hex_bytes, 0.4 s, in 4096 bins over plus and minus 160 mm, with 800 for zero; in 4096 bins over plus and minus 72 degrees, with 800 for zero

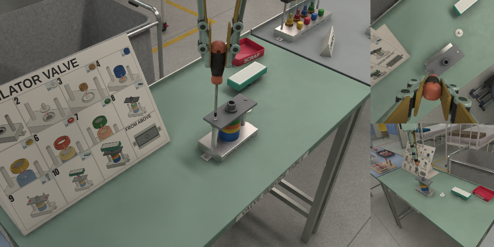R 70 442 731, 0 100 0, 100 0 -2, 31. Camera 736, 0 66 75, 100 0 0

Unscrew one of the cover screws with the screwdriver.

7FE7FF8197FB801B8BFFF
